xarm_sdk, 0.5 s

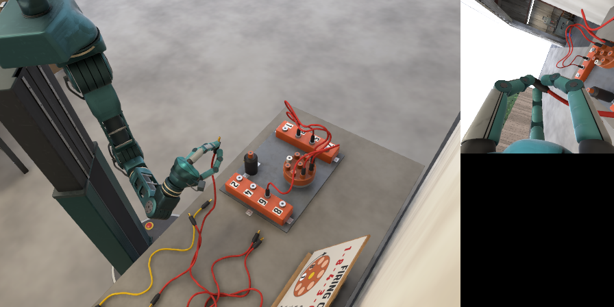R 389 -108 387, 76 64 10, -5 21 -98, 15, tips 0 -14 154, 14 8 151, -15 8 152. Base. Camera 455 -794 1180, -2 64 -77, 100 -6 -8
arm.set_servo_cartesian([388.8, -107.6, 386.6, -84.4, 11.1, -49.1])
arm.set_gripper_position(86)
arm.move_thumb(0.0, -14.3, 154.1)
arm.move_index(14.0, 8.1, 151.2)
arm.move_middle(-14.6, 8.4, 152.5)
base.move(0.0, 0.0, 0.0)

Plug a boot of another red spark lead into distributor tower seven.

arm.set_servo_cartesian([385.6, -111.4, 422.2, -80.8, 11.8, -49.2])
arm.set_gripper_position(0)
arm.move_thumb(0.0, -13.8, 154.0)
arm.move_index(3.3, 3.3, 146.1)
arm.move_middle(-3.1, 2.2, 146.4)
